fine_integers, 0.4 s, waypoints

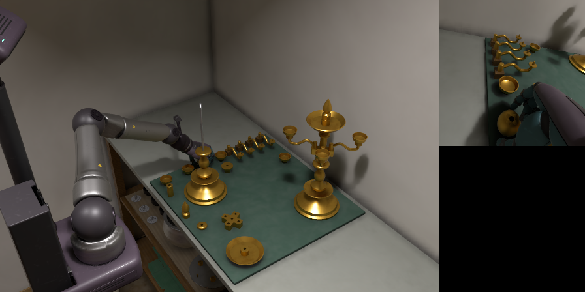R 614 386 35, 16 27 -95, 86 -50 0, 34, tips 15 13 125, 15 80 125, 6 44 75, -10 40 66, -22 39 59. Base. Camera -157 -1001 1258, 42 69 -59, 84 -54 -3
61381,38557,3514,-25646,-14730,-4068,3379,1490,1296,12455,1483,7999,12546,637,4351,7479,-971,4050,6570,-2160,3911,5918,0,0,0

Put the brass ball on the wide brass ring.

61400,38531,3488,-25636,-14738,-4107,2601,1490,1796,12455,1483,7499,12546,638,4354,7504,-976,4021,6548,-2108,3915,5878,-3,1,0
